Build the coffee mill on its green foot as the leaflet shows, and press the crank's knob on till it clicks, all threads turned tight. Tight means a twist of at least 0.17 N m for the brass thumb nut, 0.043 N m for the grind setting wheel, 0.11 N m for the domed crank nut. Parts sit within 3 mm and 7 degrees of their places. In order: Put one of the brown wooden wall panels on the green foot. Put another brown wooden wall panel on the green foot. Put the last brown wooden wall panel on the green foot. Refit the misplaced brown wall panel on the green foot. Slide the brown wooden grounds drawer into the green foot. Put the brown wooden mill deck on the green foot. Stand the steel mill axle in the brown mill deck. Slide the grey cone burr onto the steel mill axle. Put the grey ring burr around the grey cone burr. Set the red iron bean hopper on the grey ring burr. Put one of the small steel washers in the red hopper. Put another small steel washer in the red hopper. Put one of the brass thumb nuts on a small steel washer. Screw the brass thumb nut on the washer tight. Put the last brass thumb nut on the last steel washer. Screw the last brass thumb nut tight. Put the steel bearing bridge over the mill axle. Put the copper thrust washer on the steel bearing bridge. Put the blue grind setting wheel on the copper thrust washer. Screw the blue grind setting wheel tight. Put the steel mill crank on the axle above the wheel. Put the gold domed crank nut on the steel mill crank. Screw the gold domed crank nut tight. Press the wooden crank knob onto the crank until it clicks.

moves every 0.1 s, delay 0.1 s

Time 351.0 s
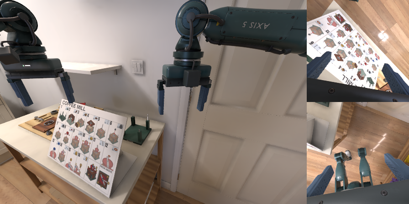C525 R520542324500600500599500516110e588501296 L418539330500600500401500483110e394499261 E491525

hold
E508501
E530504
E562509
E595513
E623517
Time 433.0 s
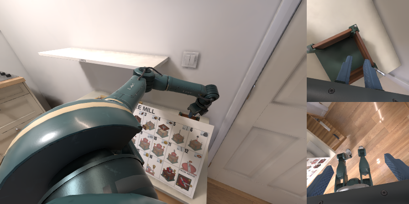C535 R595539249500600500554500416110e597498175 L555613380490592539591492542025e487546356 E557534

L463500500500528503500
L457503503497528503500
L454506505495528504500
L456508505494527507500
L459509504494526509500
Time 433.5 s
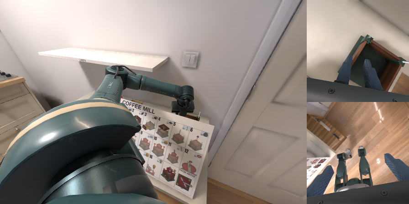C535 R595539249500600501554500416110e597498174 L535614380506592539600498490025e460545357 E557534

L464510503493525511500
L467510503493524513500
L470510503493524514500
L470509502493524515500
L471508503494523516500
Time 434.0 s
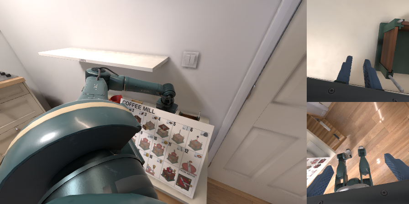C535 R595539249500600501554500416110e597498174 L516619382500597524583513446025e445545353 E557534

L472507504494523516500
L472506506494522517500
L471504507494521517500
L470501509494521518500
L469499512494521518500
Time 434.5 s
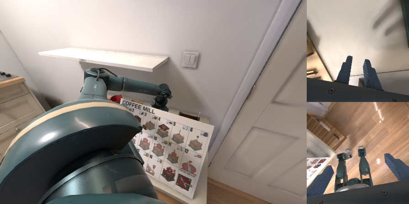C535 R595539249500600501554500416110e597498174 L500622384479597515548524416025e444546352 E557534

L467496516493521518500
L465494520493521517500
L462493525494521516500
L460492528493521514500
L460493532491522510500
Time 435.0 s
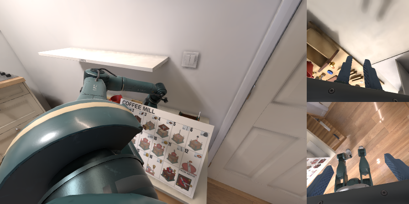C535 R595539249500600501554500416110e597498174 L482620393455588516505521402025e444546352 E557534

L460494535490522506500
L460496536491520502500
L462498533492518499500
L469500526494513498500
L477501517496507499500
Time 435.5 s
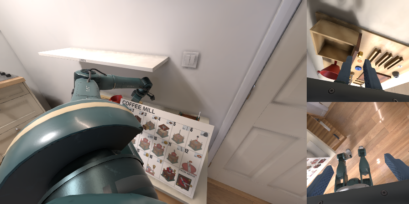C535 R595539249500600501554500416110e597498174 L460617411454587519468503405025e436546349 E557534

L488501509
L497500503500501500500
L501500500
hold
hold
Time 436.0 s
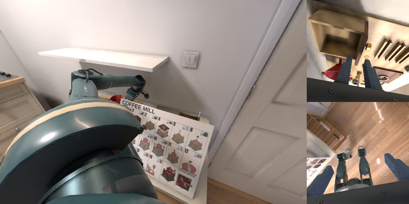C535 R595539249500600501554500416110e597498174 L454618415456588518461500408025e435546348 E557534

hold
L499509499
L499517499499500501500
L499519500
L500515500
L500508500
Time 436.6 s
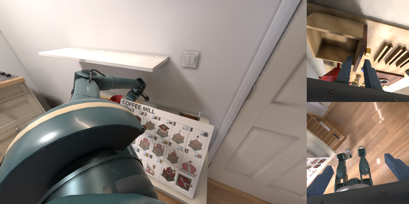C535 R595539249500600500554500416110e597498174 L453623415455588518461499408025e437546349 E557534

hold
hold
L501500500500500500475
hold
hold
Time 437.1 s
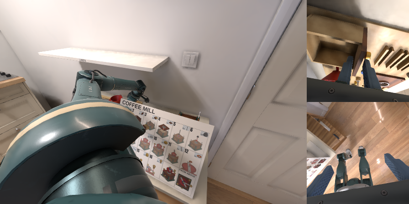C535 R595539249500600501554500416110e597498174 L454625415455588518461499408018e438547349 E557534

hold
hold
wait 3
L500492500501500500500
L503485500
L511483499505500502500
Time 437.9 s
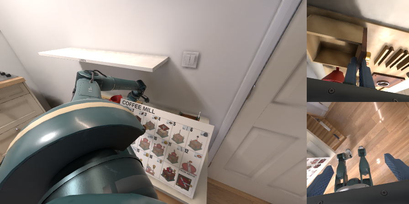C535 R595539249500600500554500416110e597498174 L454624415455588518461499408007e438547349 E557534

L521485497509501504500
L535486494513503505500
L546486491515503504500
L551488486514503501500
L552491481512504497500
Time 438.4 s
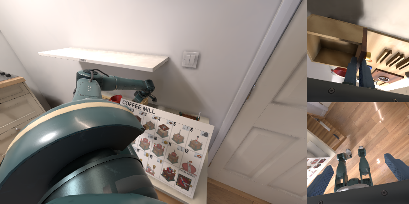C535 R595539249500600500554500416110e597498174 L468616413451580535458513410007e440546350 E557534

L552492477510504493500
L551493475507504490500
L550492472503504487500
L549491469500504484500
L548488466498505483500
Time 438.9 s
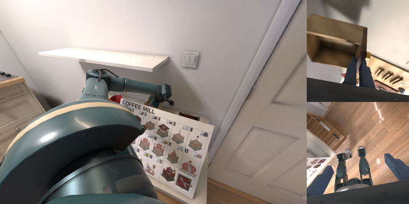C535 R595539249500600500554500416110e597498174 L496612401465579551455534417007e446547353 E557534

L547486466496505483500e505494503
L547485467494503486500e514493506
L547486469493502491500
L548488472492500499500
L549489478491498506500
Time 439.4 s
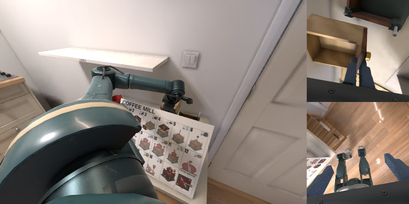C535 R595539249500600500554500416110e597498174 L522605383490588546460539417007e453545355 E557534

L549490486489497514500
L547489493488496518500
L540486501489496518500
L531484509491497516500
L520483515494498511500
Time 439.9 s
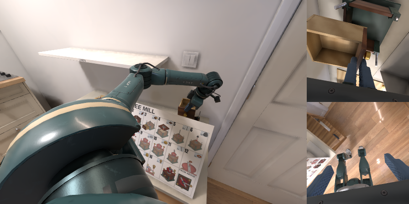C535 R595539249500600500554500416110e597498174 L546598377466591525460510409007e490543356 E557534

L512483516497499505500
L506489512500499502500
hold
hold
hold
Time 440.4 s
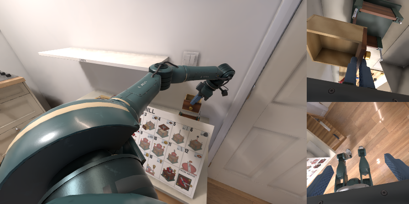C535 R595539249500600500554500416110e597498174 L553592382456588518461499408007e506541350 E557534

L495503491500500499500e492495504
L491506481e483491506
L486510470499500499500e480489507
L484513463499499499500e478494507
L483515460499499498500
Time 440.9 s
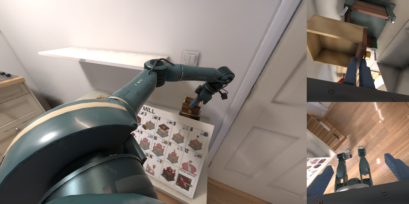C535 R595539249500600500554500416110e597498174 L550594375457588519461500408007e500537353 E557534

L484516463
L489518475
L495518488
L498514496500499500500
L500509499
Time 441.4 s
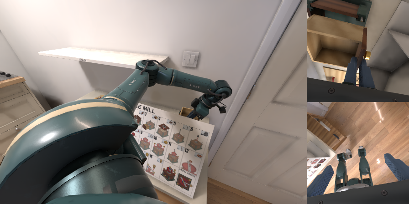C535 R595539249500600501554500416110e597498175 L543603360458589518461500408007e493539355 E557534

L500507500
L500506501
hold
L500501500
hold
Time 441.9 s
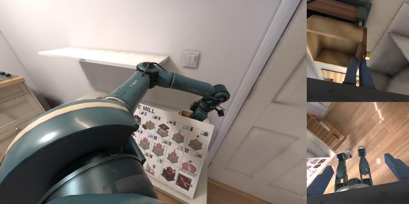C535 R595539249500600500554500416110e597498174 L543607360458589518462500407007e493541355 E557534

hold
L500509500
L500519500
L500526500
L500527500
L500524500
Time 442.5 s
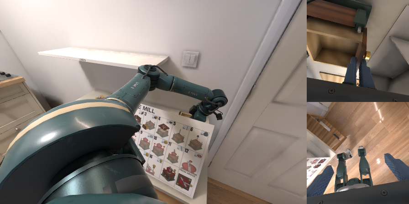C535 R595539249500600500554500416110e597498174 L543614360458589517462500407007e494544355 E557534

L500519501
L502511505
L503504509
L503500507
L501500503500500500511
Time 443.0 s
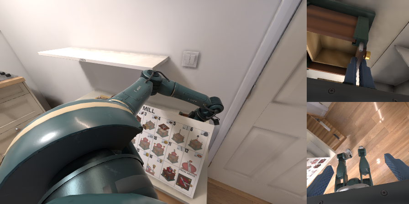C535 R595539249500600501554500416110e597498175 L544622362458589517462500407007e496548354 E557534

hold
hold
hold
hold
hold
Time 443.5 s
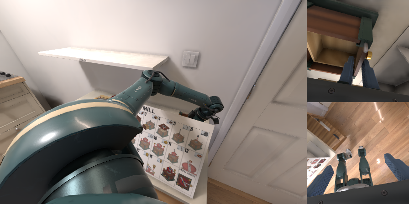C535 R595539249500600501554500416110e597498175 L544623363458589517462500407018e496548354 E557534

L501500502
L502500503
L501500501
L499500499
hold
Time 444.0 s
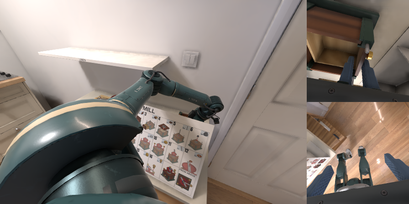C535 R595539249500600501554500416110e597498175 L544622363458589517462500407018e497548354 E557534

L499500499
hold
hold
L499500498500501500500
L499500496500502500482
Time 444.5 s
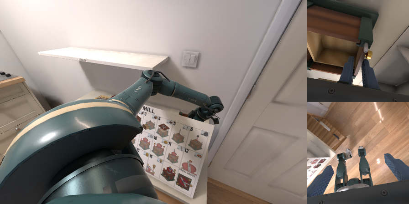C535 R595539249500600501554500416110e597498175 L544623363458589518462500407018e496548354 E557534

L499500497
hold
hold
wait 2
L501500502
L501500503
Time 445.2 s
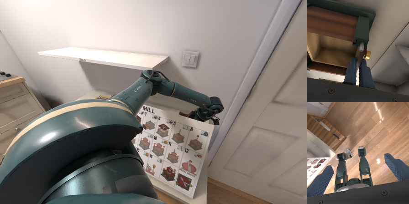C535 R595539249500600501554500416110e597498175 L543623362459589518461500408007e496548354 E557534

L501500503
L501500501500500500511
hold
L500500500
hold
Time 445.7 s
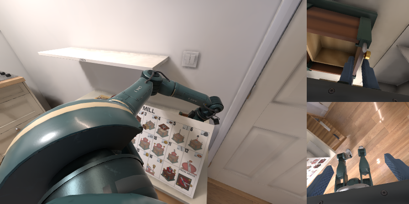C535 R595539249500600501554500416110e597498175 L544623363459589518460500408018e496548354 E557534

hold
hold
L500488500
L499476500
L496466502500501498500
L491462505501502497540
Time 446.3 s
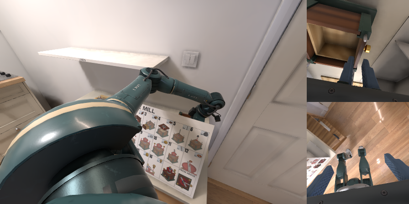C535 R595539249500600501554500416110e597498175 L543616363459589518460500408018e495546355 E557534

L483465508502502496540
L476474511503502495540e462486506
L468486515504500495540e456492505
L461497516505497495532e455497502
L455510516506490498500
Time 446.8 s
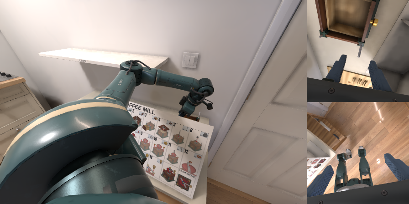C535 R595540249500600501554500416110e597498174 L531604368467591524459509409053e478541358 E557534

L451519516506484501500
L450524515505478503500
L450526513503474503500
L450525512501471501500
L451522511499470499500
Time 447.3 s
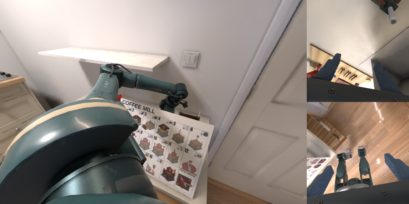C535 R595539249500600501554500416110e597498175 L505613376458589518494517402072e458543356 E557534

L451516511498469496500
L453512512496469494500
L453508512495470493500
L454505513496470492500
L453503513497470492500
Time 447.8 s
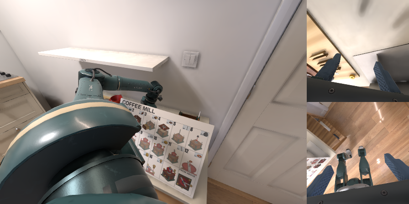C535 R595539249500600501554500416110e597498174 L478621382464593489550509414072e440546350 E557534

L452502512497470493500
L451502512498469493500
L449503512500469494500
L447504511503470496500
Re501500500 L447506510506471498500e477503480
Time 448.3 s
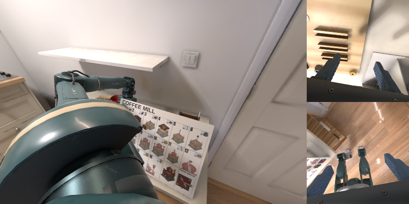C535 R595539249500600501554500416110e597498174 L452622388489596473589497455072e425546341 E557534

L447508509508471500500e477504477
L448509508510472501500
L449508507511472501500
L451508508510471502500
L453507509508470502500
